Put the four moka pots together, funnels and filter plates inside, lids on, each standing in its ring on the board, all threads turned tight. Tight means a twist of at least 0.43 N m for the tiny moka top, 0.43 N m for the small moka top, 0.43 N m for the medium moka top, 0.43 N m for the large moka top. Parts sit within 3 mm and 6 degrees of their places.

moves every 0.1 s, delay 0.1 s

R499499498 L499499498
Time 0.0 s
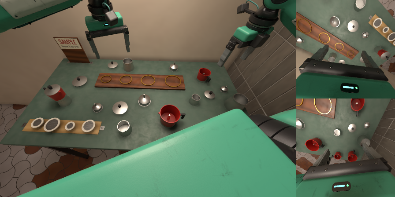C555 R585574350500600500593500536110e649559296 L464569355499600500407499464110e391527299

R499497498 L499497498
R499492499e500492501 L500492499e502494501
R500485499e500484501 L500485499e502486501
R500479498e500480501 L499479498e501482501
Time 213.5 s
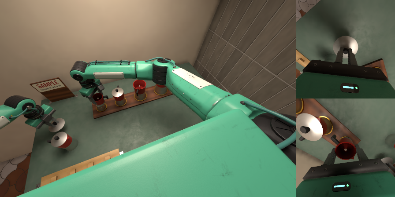C555 R425645351500600499467499406062e518585347 L364659315500600500533500594016e344576228

R502500500501500500500
hold
R501498499
hold
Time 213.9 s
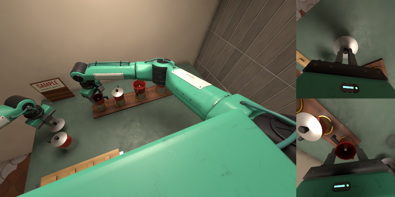C555 R424645351500600500467500406062e517585346 L364659315500600500533500594016e344576228

hold
hold
R503499500 L502499500
R504499500 L503498500
L503498500
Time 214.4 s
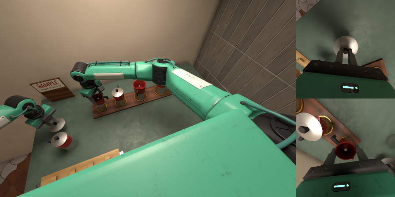C555 R425645352500600500467500406062e518585347 L365659315500600500533500594016e344576229

hold
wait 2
R502498499
hold
hold
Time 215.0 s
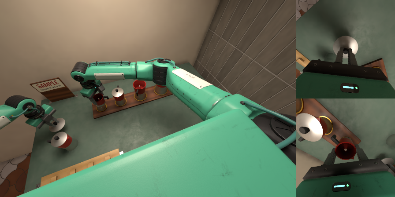C555 R425645352500600500467500406062e518585347 L365659315500600500533500594016e344576229

hold
R497502501
R493506504
R490509506
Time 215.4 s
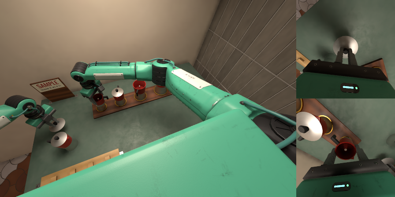C555 R423646353500600500467500406062e516586346 L365659315500600500533500594016e344576229

R488511507
R491511505
R496510503500501501500
R499509501
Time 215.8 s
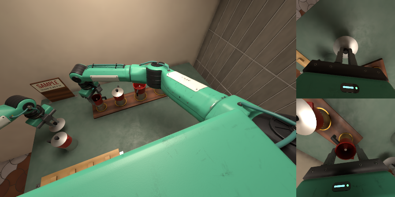C555 R419652355500600500466500406062e511587343 L365659315500600500533500594016e344576229

R501508500500501500500
R502506499
R501503499
R501501499
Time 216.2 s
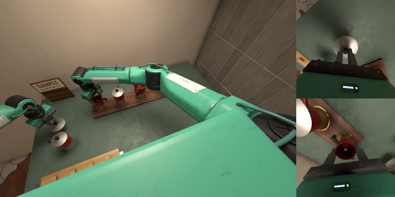C555 R419655355500600500465500406062e510589342 L365659315500600500533500594016e344576229

hold
hold
R502502500499506501500
R502505500500513501500
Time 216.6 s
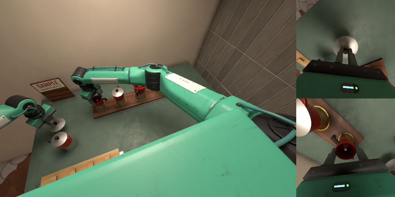C555 R419655356500600500462500408062e510589342 L365659316500600500533500594016e344576229

R502506500500526500500e497504496
R502508500499539500500e496506495
R502508500499547500500e497509495
R502508500500550500500e498510495
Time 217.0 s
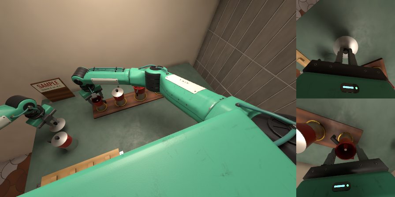C555 R418656356499600500420499440062e510590341 L365659316500600500533500594016e344577230

R502507500500552500500
R502507500500552499500
R502507500499552499500
R502507500499552500500
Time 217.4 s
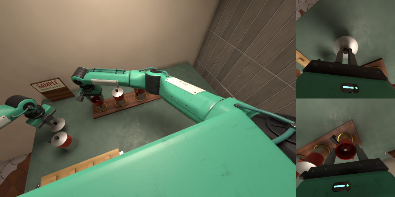C555 R418656356500600500401500513062e509594339 L364659316500600500533500594016e344576230

R502506500500553500500
R502506501500553500500
R502506501500552500500e497508494
R502506501500552500500e497507494
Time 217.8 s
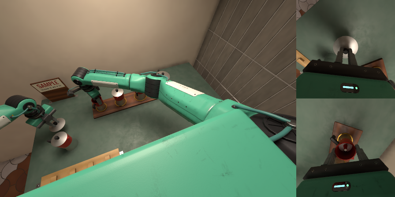C555 R418656356500600501440499580062e509598337 L364659316500600500533500594016e344576230

R502506501500552500500
R503506501499552500500
R503506501499552500500
R503506501500553500500
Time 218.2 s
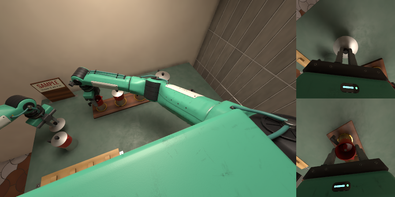C555 R418656356500600500515500599062e509602334 L365659316500600500533500594016e344576230

R503506501500553500500
R503506501499552500500e496508491
R503506500499552500500e496508492
R502506500500553500500e496510490
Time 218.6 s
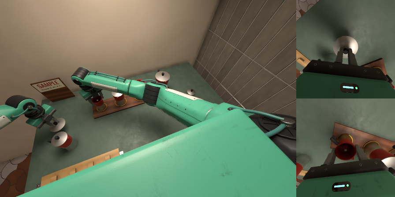C555 R418656356501600500581499559062e507606331 L365659316500600500533500594016e344577230

R502506501500552500500e496510488
R503506501499552501500e496510489
R503506500500553501500e497510489
R503506500500553500500
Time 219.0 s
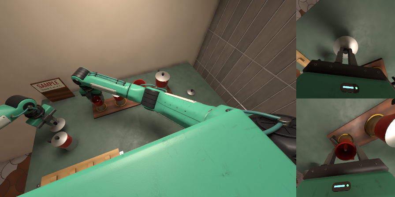C555 R418657356501600500599499483062e506610327 L365659316500600500533500594016e344577230

R502506501500552501500
R502505501500552501500
R503505501500552500500e495507490
R503505501500549500500e499502497
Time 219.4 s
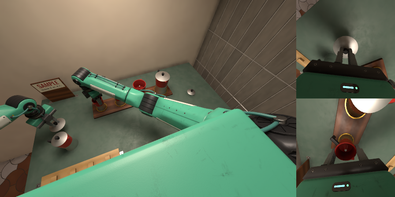C555 R418657356500600500558500418062e504613321 L365659316500600500533500594016e344577230

R503505501500538500500e499501498
R503504501500526500500e498502496
R503501501500514500500
R503498501500505500514
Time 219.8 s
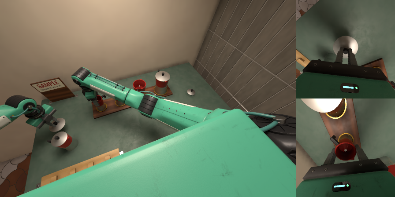C555 R419657356500600499520499402062e504614320 L365659316500600500533500594016e344576230

R502497501
R502497500
hold
R502498498
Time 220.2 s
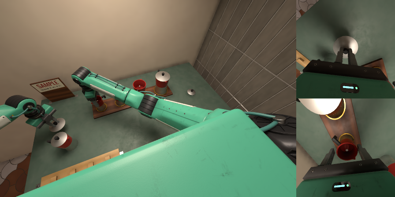C555 R419656356500600499519499402076e504614320 L365659316500600500533500594016e344576229

R501494499
R501488500500497500500
R501484500500489501500
R502484499500479501500e502489512
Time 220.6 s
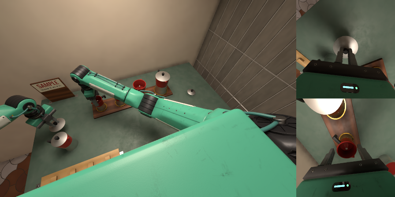C555 R419652356500600499527500404076e504613321 L365659316500600500533500594016e344576229

R502489499500466500500e505483519
R502495500500455500500e505483519
R502499500500451500500e503487514
R501500499500450500472
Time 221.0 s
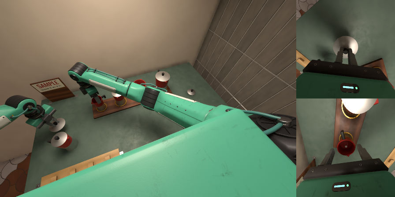C555 R419649356501600500578499438076e507607329 L365659315500600500533500594016e344576229

R501499498500449500500
R502499499500448501500
R502499500500449501500e502487510
R502499499500449500500
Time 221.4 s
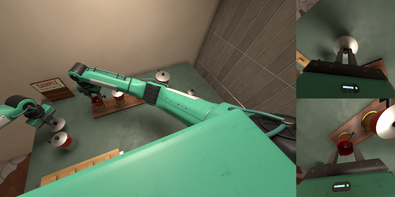C555 R419650356500600500599500512048e509603333 L365659316500600500533500594016e344576229

R501499499500449500500
R501500499500449500500
R501499499500449500500
R502499499500449500500
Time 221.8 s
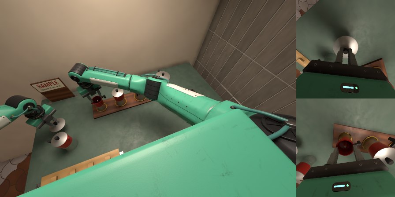C555 R419650355500600500561499579048e510599336 L365659315500600500533500594016e344576229

R502499499500449500500e499488507
R501499499500449500500
R501499500500449500500
R502499500500449500500
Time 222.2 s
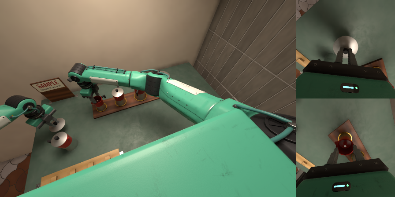C555 R419650356500600501487500599048e510594339 L365659315500600500533500594016e344576229

R502500499500449500500
R501499499500450500500
R501499499500456500500e498490503
R501499499500465501500
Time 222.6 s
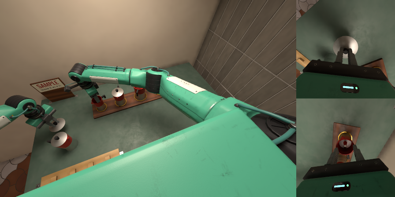C555 R419650356500600500424500565048e511591341 L365659315500600500533500594016e344576229

R502499499500478501500
R502499499500490500500
R501499499500497500500
hold
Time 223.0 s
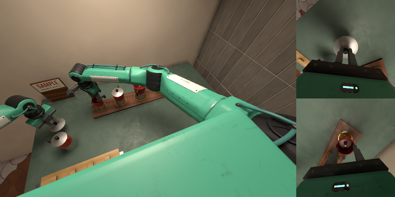C555 R419650356500600500412500547048e511590341 L365659315500600500533500594016e344576229

hold
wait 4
R502502499500501500500
R502505498500504500500
R501507498500516500500
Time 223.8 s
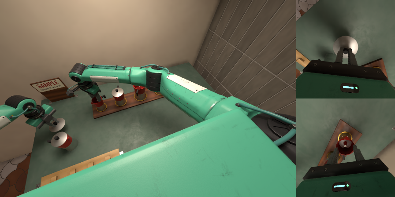C555 R419651355500600500413500548048e511591341 L365659315500600500533500594016e344576229

R501508498500529500500
R501509498500540500500
R500509499499549500500e497510493
R500509499499553501500e498510494
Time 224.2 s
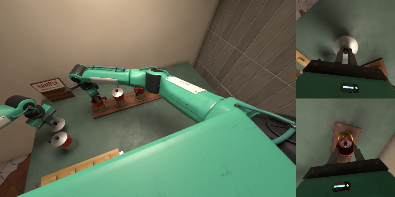C555 R418651356500600501445500584048e509593340 L364659316500600500533500594016e344577230

R501509499500553501500
R501509499500553500500
R501509500500554500500
R501509500500554501500
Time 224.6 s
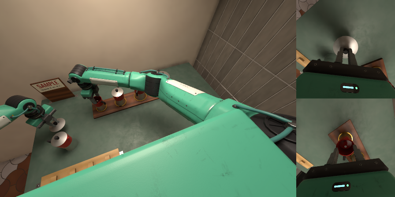C555 R418651356501600500523500597048e509597337 L364659316500600500533500594016e344577230

R501509500500554501500
R501508500500554500500e498511491
R501508501500554500500e498510492
R502508501500553501500e498512491
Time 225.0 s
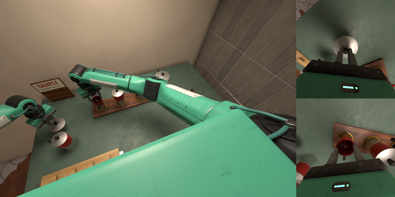C555 R418651355501600500587499550048e508601334 L364659316500600500533500594016e344577230

R502509501500554501500e498513490
R502509501500554500500
R502508501500554500500
R503508501500554500500
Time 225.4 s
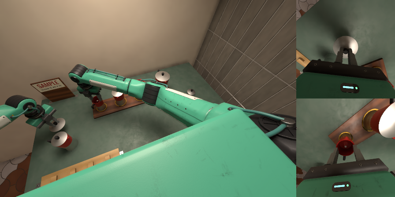C555 R418651355501600500596499471048e506606330 L364659316500600500533500594016e344577230

R503508501500553500500
R503508501500552500500e496510489
R503507501500547500500e497508491
R504503501500529500500
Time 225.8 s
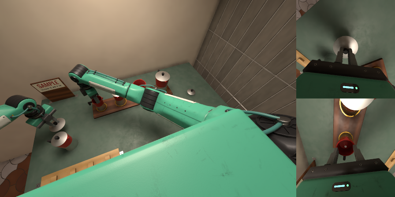C555 R418651355500600500547500412048e505610326 L365659316500600500533500594016e344576230

R504499501500508500500
R503497500500485500500
R502495499501466500500
R502495499501456500500
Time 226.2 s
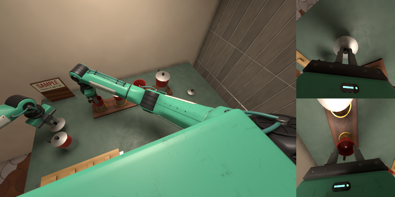C555 R419651355500600499548500412048e506609326 L365659316500600500533500594016e344576229

R502497499500451500500
R502499499500450500500e502486512
R501499500500450500500
R502499500500449500500
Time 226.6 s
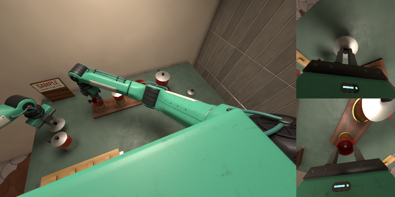C555 R419650355500600500595500469048e508605331 L365659316500600500533500594016e344576229

R501499499500449500500
R501499499500449500500
R501498499500449500500
R502499499500449500500e501487508
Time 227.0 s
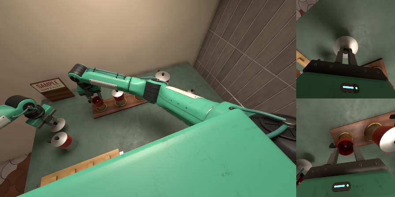C555 R419650355500600500589499545048e509601334 L365659315500600500533500594016e344576229

R502499499500450500500
R502499499499450500500
R501499499499449500500
R501499499500449501500
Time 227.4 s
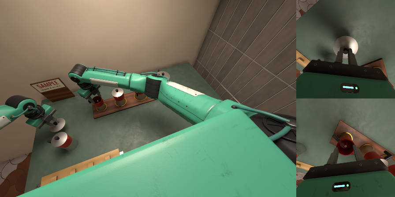C555 R419651355501600500531500595048e510597337 L365659315500600500533500594016e344576229

R501499499500449501500
R502498500500449500500e498488505
R502499500500450500500
R502499499500451500500
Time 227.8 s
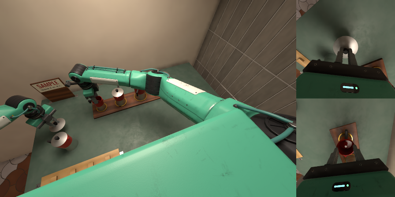C555 R419650355500600500455500589048e511592340 L365659315500600500533500594016e344576229

R501500499500455500500
R501503499500468501500
R501505499500482501500
R502505499500492500500
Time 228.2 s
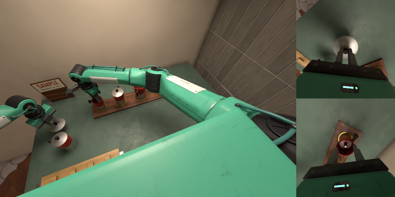C555 R419652355500600500414500550048e511591341 L365659315500600500533500594016e344576229

R502506499
hold
hold
R501508499500510500500
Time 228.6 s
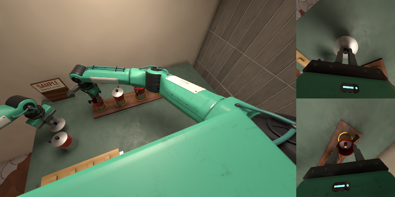C555 R418652356500600500411500547048e510591341 L365659316500600500533500594016e344577229

R502510499500528500500
R502513499500541500500
R502516499499545500500
R502519499499545500500
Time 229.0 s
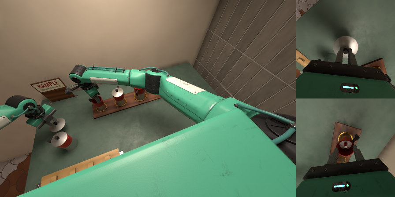C555 R418652356500600500440500580048e509594339 L364659316500600500533500594016e344577230

R502521499500545500500
R502522499499545500500
R502523500499546500500
R502524499499546500500
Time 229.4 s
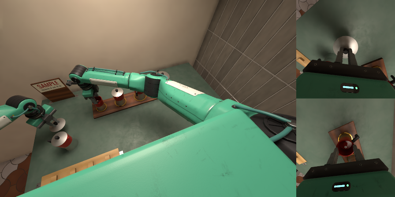C555 R417652356500600500503500600048e507598337 L364659316500600500533500594016e343577231

R502524499499545500500
R502524499499545500500
R502523499499545500500
R502524499499545500500
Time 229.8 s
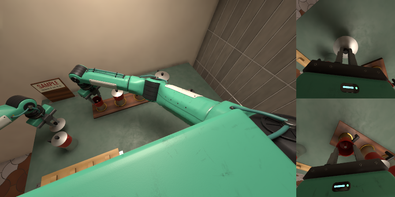C554 R417652357500600501564499577048e506602334 L364659317500600500533500594016e343577231

R502524499499546501500
R502524499499546501500
R502523500499545501500
R502523500499535501500
